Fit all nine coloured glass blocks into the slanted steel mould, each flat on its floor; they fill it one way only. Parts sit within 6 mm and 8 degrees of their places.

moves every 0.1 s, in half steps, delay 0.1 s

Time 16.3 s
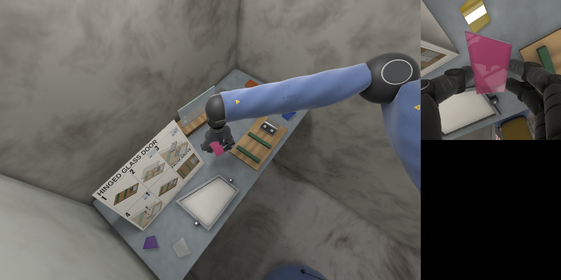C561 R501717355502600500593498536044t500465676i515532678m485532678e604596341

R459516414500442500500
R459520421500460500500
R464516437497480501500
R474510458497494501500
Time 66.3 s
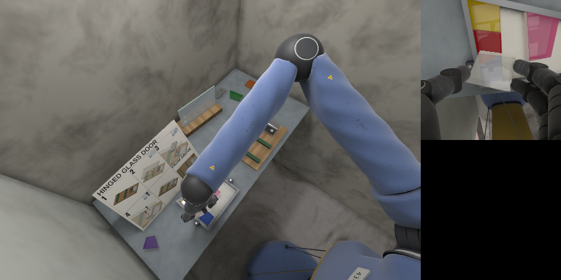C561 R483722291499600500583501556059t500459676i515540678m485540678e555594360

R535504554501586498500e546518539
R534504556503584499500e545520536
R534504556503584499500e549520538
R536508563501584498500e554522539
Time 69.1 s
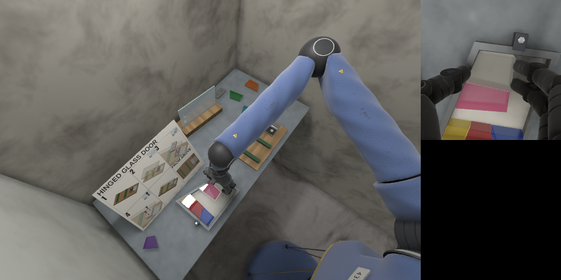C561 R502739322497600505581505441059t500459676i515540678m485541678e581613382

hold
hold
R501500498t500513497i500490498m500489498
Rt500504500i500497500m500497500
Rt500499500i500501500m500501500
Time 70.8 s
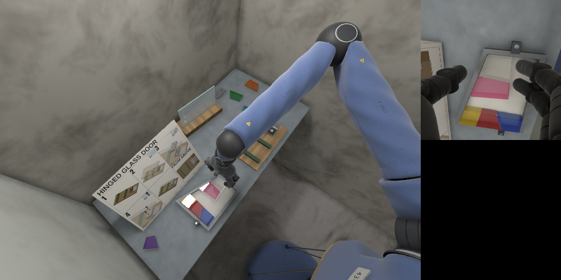C561 R505721329491599509576512436069t500454677i515545678m485545678e590603383

R540450587512558532500t500506499i500495499m500495499e616494525
R540464587510566533500t500499500i500499500m500499500e606500519
R539476585504570531500t500499500
R535482584500574532500
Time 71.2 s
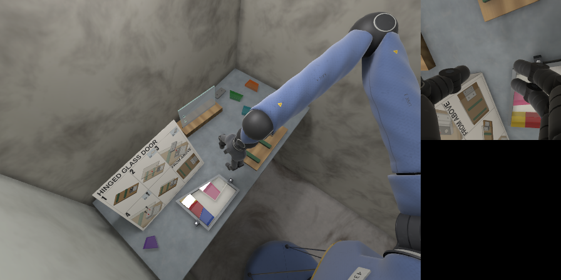C561 R512711348476594522537530412063t500457676i515542678m485542678e615600388

R537488584494576530500i500501500
R536492586489574526500e575520509
R538494589486574523500e570516505
R538496589483574520500e565510501
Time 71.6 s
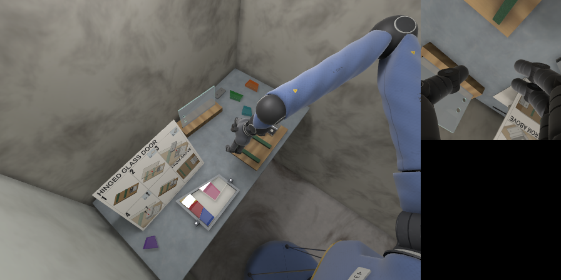C561 R520708368471590532478526406065t500456676i515543678m485543678e633605391

R535500590481572519500e556500496
R533502589481572519500e554502497
R533506589479574518500e549516500
R535512590474574514500e540522501
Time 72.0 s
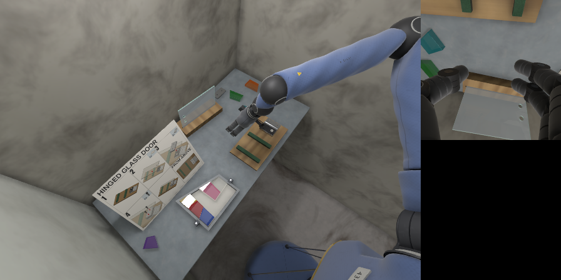C561 R527708388476592532430506429065t500456676i515543678m485543678e646606391

R533516589471574509500
R532520587471572505500
R529528588468572500500
R531536591470570496500
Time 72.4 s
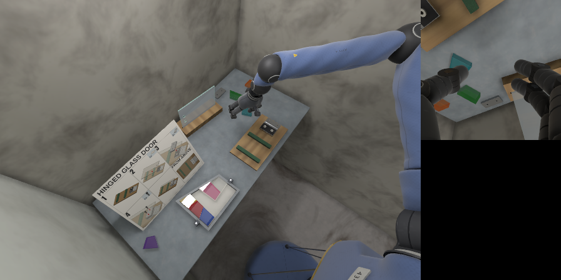C561 R534713407486597522403491477065t500456676i515543678m485543678e652611392

R530548592471562492500e462508506
R530558592473550491500e454496504
R526566580482534492500e454508505
R522568558489518494500e463526509
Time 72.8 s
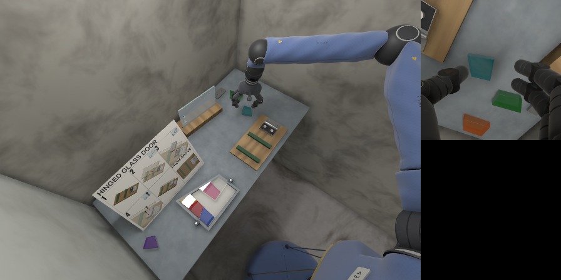C561 R540724427497600504402497522065t500456676i515543678m485543678e645613393

R514558532497508497500e478528507
R506542513e490520505
R500520500502500501500
hold
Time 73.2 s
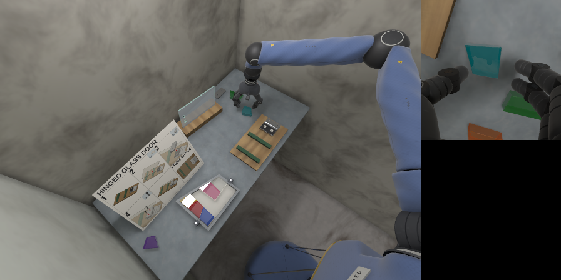C561 R543735434500600500404500527065t500456676i515543678m485543678e640618394

hold
R501500498
hold
R504502495t500501500
R511508485t500505500i500496500m500496500
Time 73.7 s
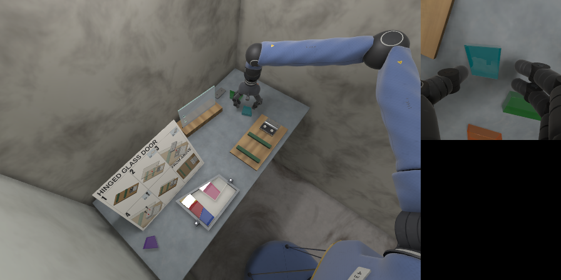C561 R543735434500600500404500527065t500456676i515543678m485543678e640618395

R517516480t500501500i500499500m500499500
R513522486501500498500t500506499i500495499m500495499
R504526493t500499500i500499500m500499500
R499522496t500499500m500501500
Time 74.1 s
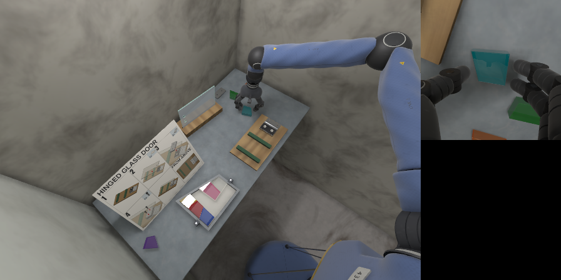C561 R545738431500600500404500527059t500459676i515541678m485540678e643620395

R501516498m500502501
R501506498
hold
Rt500501500m500499500
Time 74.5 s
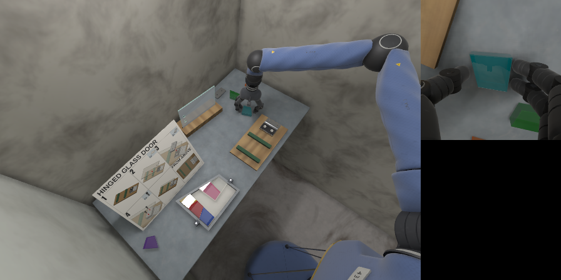C561 R545742431501600500404501527060t500458676i515540678m485541678e642622395

R501500498t500509500i500491500m500490499
Rt500502500i500498500m500498499
Rt500508499i500493499m500493499
Rt500505500i500501500m500496500
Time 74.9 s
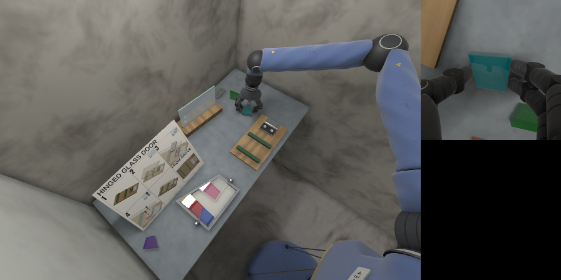C561 R546742431501600500404500527049t500464676i515536678m485535678e642622395

Rt500504500
Ri500497500m500498500
Rt500509498i500491499m500493499
Rt500516495i500487497m500488497
Rt500517495i500487497m500487497
Rt500518495i500486497m500486497
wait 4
R501498496
R499496496
hold
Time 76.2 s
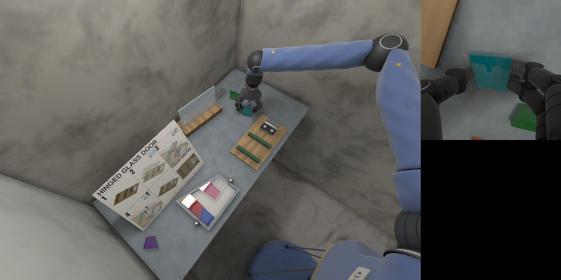C561 R546742431500600500404500527045t500466676i515534678m485534678e642622395

R499498497
hold
hold
R500484494
R498460489
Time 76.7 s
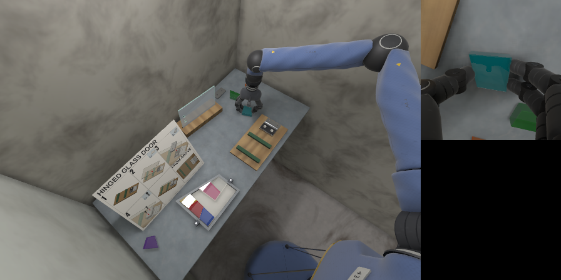C561 R545742431501600500404500527045t500466676i515534678m485534678e642622395

R486438466500494500500e500468494
R472428433500484500500e496460492
R458432406500470500500e490462492
R452450391498454499500e475466494
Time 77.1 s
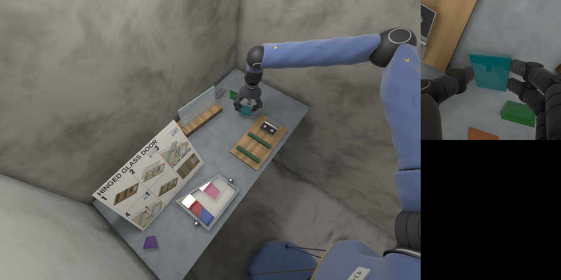C561 R541729422500600501402500520045t500466676i515534678m485534678e643616394

R452466387498440499500e468468494
R452476391500430500500e464472494
R456484394500424500500e460476495
R455488396498422499500e451478494
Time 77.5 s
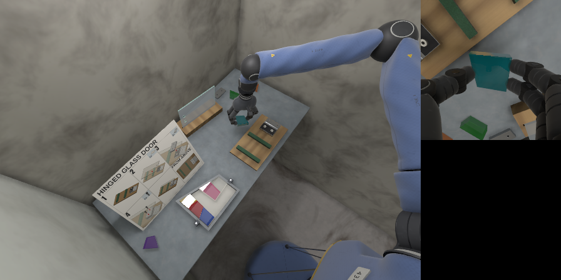C561 R532722399500600501403500474045t500466676i515534678m485534678e638609392

R456492399498422499500e448480493
R457496397498420499500e448476491
R456496399498422499500e444476490
R456496399500422500500e441478488
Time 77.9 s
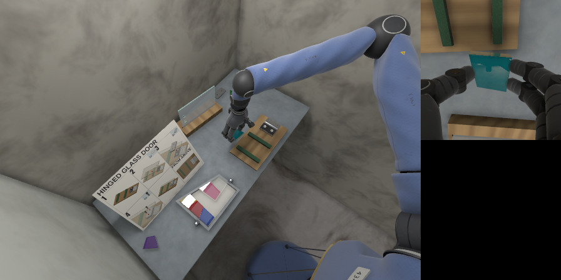C561 R523721378500600501434501425045t500466676i515534678m485534678e627604391

R456498399500422500500e437480487
R456500399500422500500e434478484
R458500399498422499500e429478480
R458502399498422499500e429482480
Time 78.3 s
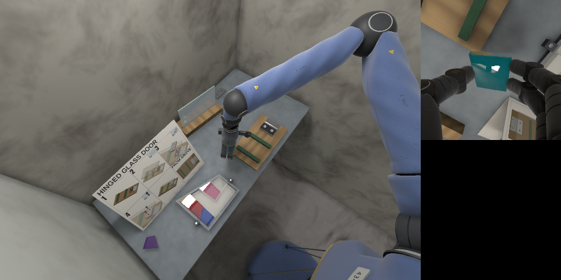C561 R514720357500600501486501401045t500466676i515534678m485534678e613598387

R456502399499422502500e426480475
R457504401499424502500e425482472
R457506397500426500500e419488471
R456510394500428500500e413488464
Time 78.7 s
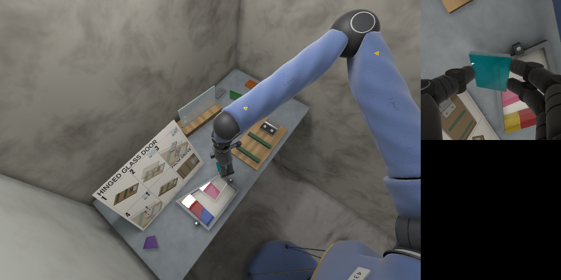C561 R505721336500600501542501409045t500466676i515534678m485534678e596594381

R452514387500434500500e407490458
R451518384500446500500e402496454
R453528389497462501500e405508455
R459534404497478501500
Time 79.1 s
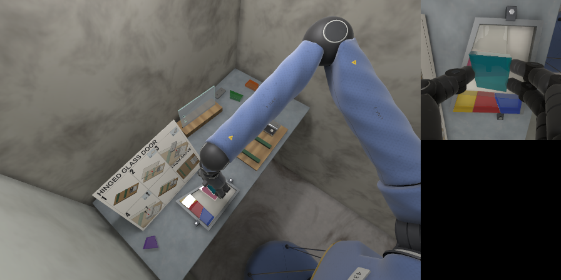C561 R495725312500600501578501437045t500466676i515534678m485534678e575592371

R471538431499490502500
R484538459
R494526481
R498512493
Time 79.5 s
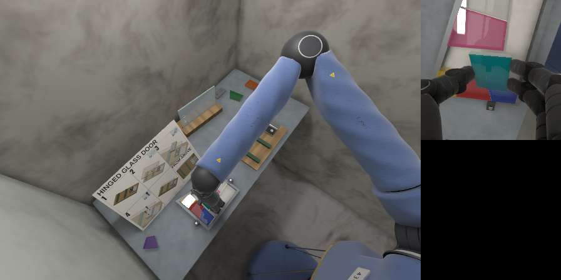C561 R489733299500600501582501443045t500466676i515534678m485534678e560596365

R499502497500500500500
R501500498
hold
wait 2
R501500498
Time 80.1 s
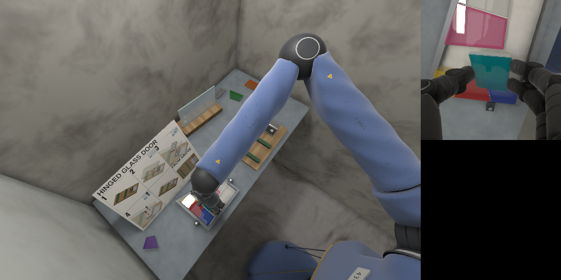C561 R489733299500600501582501443045t500466676i515534678m485534678e559597364

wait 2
R501500498
R500502500
R501506504m500485496
R499510504501500498500
R500512500
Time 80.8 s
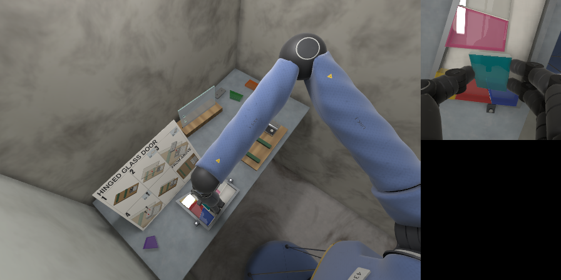C561 R489734300500600501582500443045t500466676i515534678m485534678e559598365

R499512496
R501510498
R496508501
R493506502
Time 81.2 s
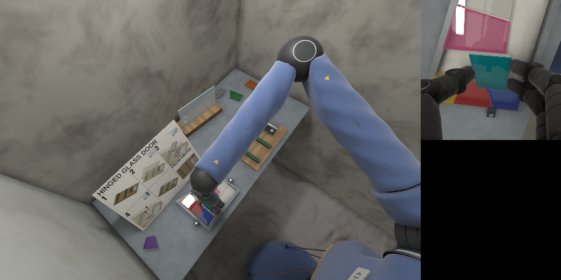C561 R489736300501600501582500443045t500466676i515534678m485534678e558599365

R493508502500502500500
R498510499
R501510498
R501510498
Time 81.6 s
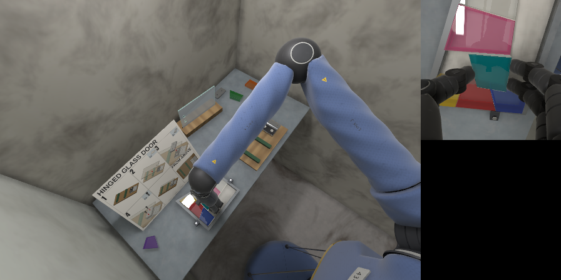C561 R488738301501600501582500442045t500466676i515534678m485534678e557601365

R501512498
R501512498
R501508498e497500497
hold
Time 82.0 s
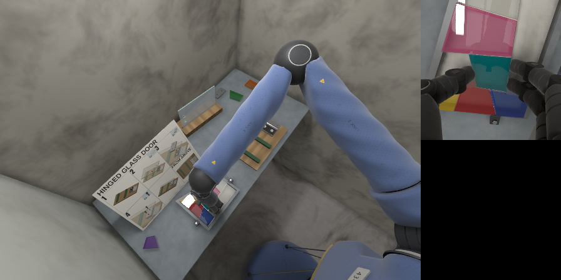C561 R488741301501600501582500442045t500466676i515534678m485534678e557603365

hold
hold
R499502496
R499502496502498501500t500513497i500490498m500489497
R499502496t500504499i500497499m500496499
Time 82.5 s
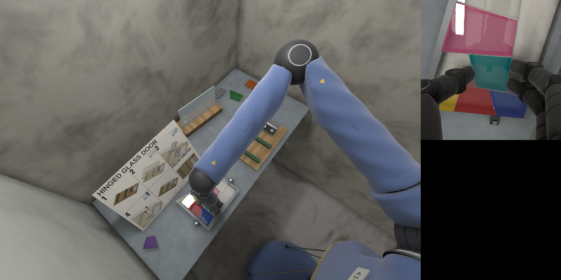C561 R488741301501600501582500442045t500466676i515534678m485534678e557602365

Rt500499500i500501500m500501500
Rt500498500i500502500m500502500
Rt500497500i500503500m500503500
Rt500497500i500504500m500504500
Rt500497500i500503500m500503500
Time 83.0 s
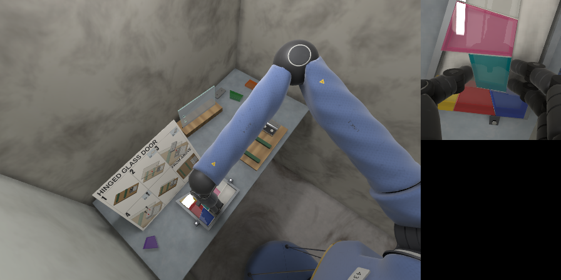C561 R488741300501600501582500443051t500463676i515537678m485536678e556602364

hold
R501496496t500498500
R501476496
R497452495501502504500
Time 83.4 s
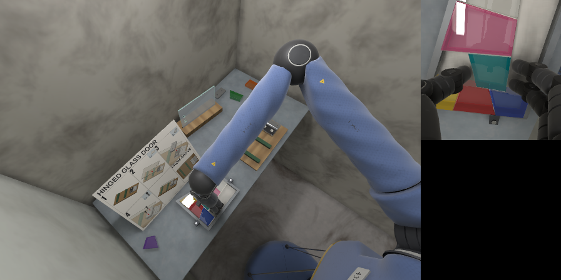C561 R488740300501600501582500443056t500460676i515539678m485539678e556602364

R480432483504504518500
R462426468507508536500t500498500i500501500m500502500e525448494
R452448461508514551500e518456491
R452474461507518561500e510488501
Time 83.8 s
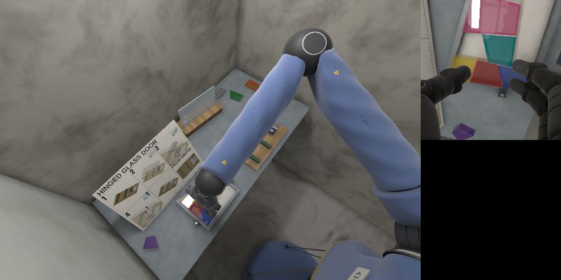C561 R482726296482598505578517440058t500459676i515540678m485539678e561594364

R450492460499522565500e502528513
R441496455490526568500e490554518
R429500447479530561500e471554505
R414502437465534541500e458556494
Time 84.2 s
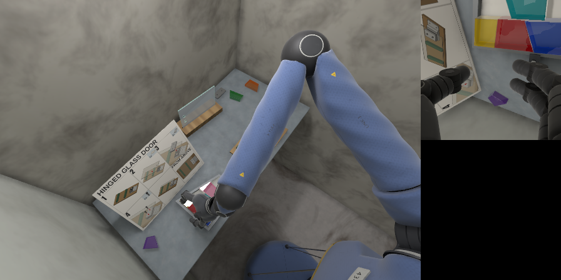C561 R469723288442581509551545427060t500458676i515540678m485540678e560596365

R400504432457536515500e444552479
R400508434455536483500e433532460
R407512439459534459500e422512438
R419514445469532443500
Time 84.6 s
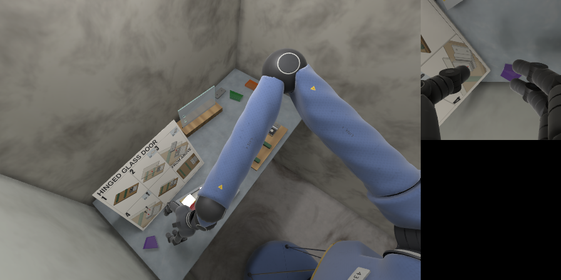C561 R449724274443582502527521406060t500458676i515540678m485540678e548604359

R430518451479528438500
R435526455486522442500
R441534457491514451500
R455534464496508467500
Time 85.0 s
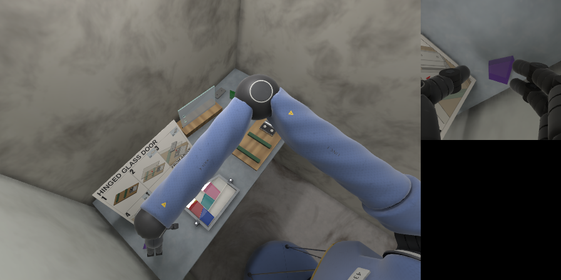C561 R435730264482598497512499401060t500458676i515540678m485540678e528608339

R471532473501504485500
R487520487
R497508495500500500500e493498489
Re499492496
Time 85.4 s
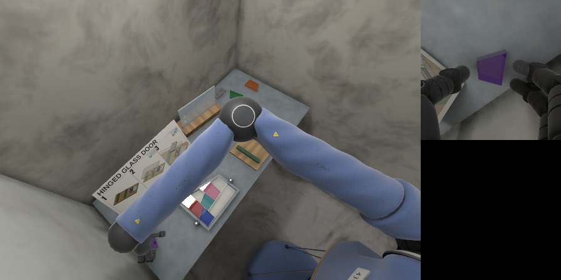C561 R430735260493600496509497400060t500458676i515540678m485540678e517613326

hold
Rt500503500i500498500m500498500
R496506499t500504500i500497500m500497500
R492516499502502501500t500502500i500498500
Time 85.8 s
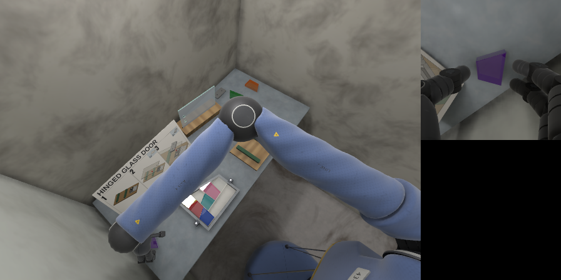C561 R430735260493600496509497400058t500459676i515539678m485540678e517612325

R494526498t500505500i500496500m500496500
R499532497t500500501i500500501m500500501
R503528499t500499500i500501500
R503518499i500501500m500501500
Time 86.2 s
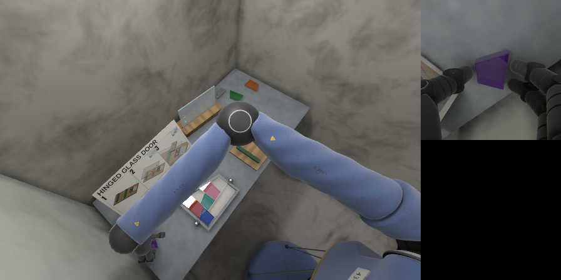C561 R428741260493600497508497400053t500462677i515537678m485537678e516615324

hold
hold
R500502500t500504500i500496500m500496500
Rt500510500i500495500m500495500
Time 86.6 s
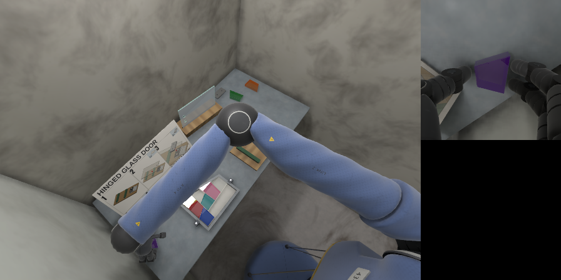C561 R428742260493600497508497400055t500461676i515538678m485538678e515617324

Rt500505500i500495500m500495500
Rt500505500i500495500m500495500
Ri500498500m500498500
Rt500510497i500493498m500494498
Rt500516495i500489497m500489497
Rt500518494i500487496m500487496
Rt500518495i500486497m500486497
hold
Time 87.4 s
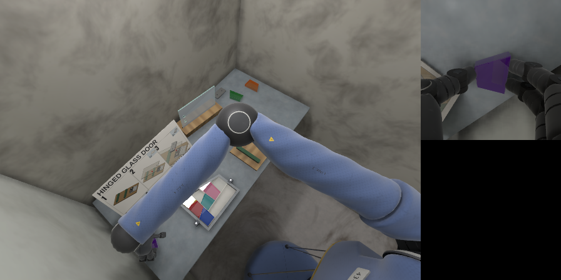C561 R428742260493600497508497400041t500469676i515533678m485532678e515617324

hold
R508480503
R517458512500502500500
R534438531500508500500
R554430548500518500500
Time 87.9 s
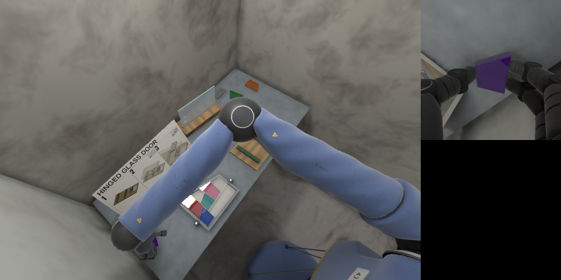C561 R431736262492600497507497400041t500469676i515533678m485532678e517614326

R571436564500532500500e564460572
R581450574501542498500e570470579
R585468579499546497500e574482580
R588482583499548497500e578492581
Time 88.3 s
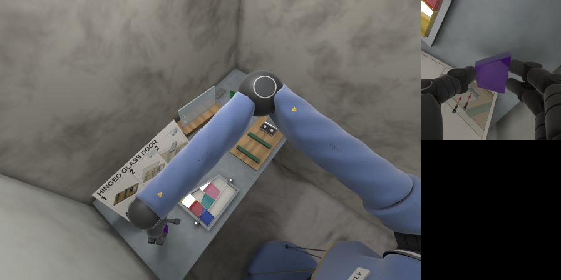C561 R445724276491600499482498402041t500469676i515533678m485532678e530606341

R590494583501550496500e577500577
R588502583501550496500e574482561
R586510582501546498500e577470553
R583518579501540498500e576488555
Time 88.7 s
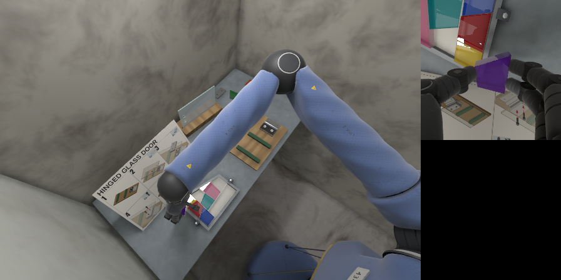C561 R464723295492600502448498414041t500469676i515533678m485532678e547604358

R572530567499528497500e564510549
R556542553499516497500
R534540531501508498500
R515536511
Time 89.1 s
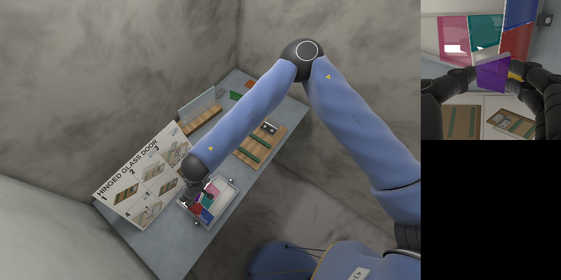C561 R478730309493600503434497425041t500469676i515533678m485532678e561604369

R504520501
hold
R501500498
hold
hold
